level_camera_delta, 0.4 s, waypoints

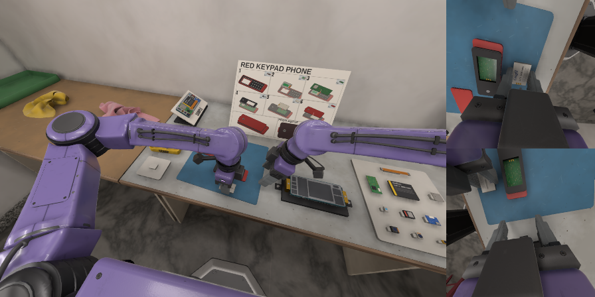R 143 452 290, -32 94 11, 34 1 94, 60. L 15 487 267, 0 100 -1, -33 -1 -94, 33. Base. Head 11 48. Camera 505, 0 75 67, 100 0 0

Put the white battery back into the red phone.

R500500500 L504480510501501500494 B500500499 E499500
